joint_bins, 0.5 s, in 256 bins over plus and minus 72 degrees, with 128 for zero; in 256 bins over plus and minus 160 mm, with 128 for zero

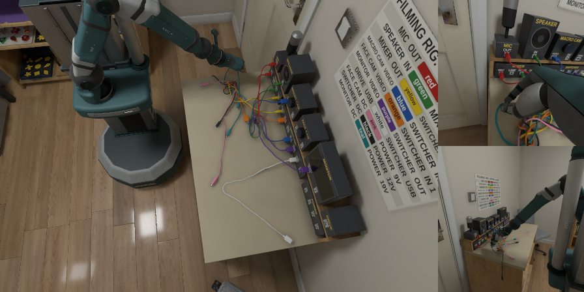R joints -91 24 114 -4 44, 14 593 92, -42 26 -87, 53 85 0, 0, tips 15 39 124, 16 56 126, 6 44 73. Torso joints 506. Base. Camera 737 352 996, -37 10 -92, 17 98 4

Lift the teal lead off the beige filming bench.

128 126 130 126 133 0 128 128 128 128 128 128 128 128 128 128 128 128 128
